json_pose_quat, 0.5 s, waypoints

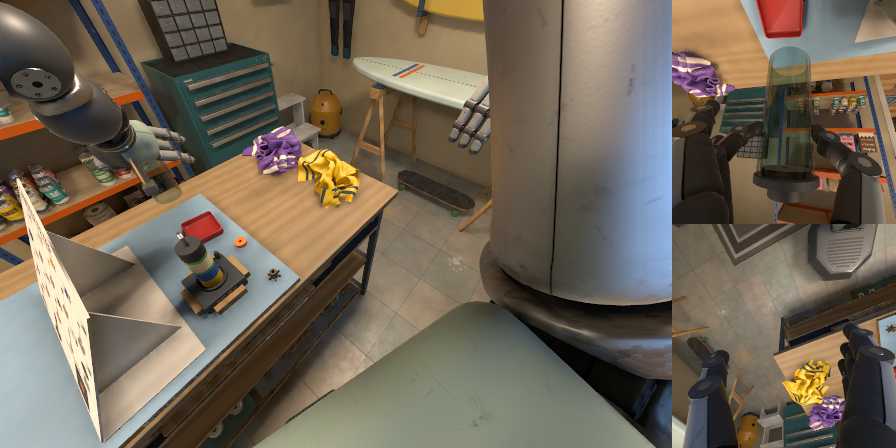R 347 -502 362, 0 0 -100, 0 100 0, 126, tips 0 -75 145, 23 74 147, 0 74 147, -23 74 147. L 700 87 287, 71 3 -70, -4 100 0, 53, tips 0 40 145, 23 -78 145, 0 -31 146, -23 -78 145. Base. Camera 123 -40 579, 57 -33 -75, -50 -87 0
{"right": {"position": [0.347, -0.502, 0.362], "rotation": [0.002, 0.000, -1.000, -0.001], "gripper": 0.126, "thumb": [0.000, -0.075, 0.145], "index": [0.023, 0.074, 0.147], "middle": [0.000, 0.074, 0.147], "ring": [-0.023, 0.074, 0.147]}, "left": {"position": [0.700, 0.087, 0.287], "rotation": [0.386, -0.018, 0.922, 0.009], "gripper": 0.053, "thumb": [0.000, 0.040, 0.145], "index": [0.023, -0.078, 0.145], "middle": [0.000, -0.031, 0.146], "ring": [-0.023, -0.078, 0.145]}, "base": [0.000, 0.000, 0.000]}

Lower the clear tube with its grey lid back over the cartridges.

{"right": {"rotation": [0.001, 0.000, -1.000, 0.000]}, "left": {"position": [0.571, 0.073, 0.351], "rotation": [0.383, -0.032, 0.923, 0.017], "gripper": 0.038, "thumb": [0.000, 0.023, 0.142], "middle": [0.000, -0.007, 0.139]}}
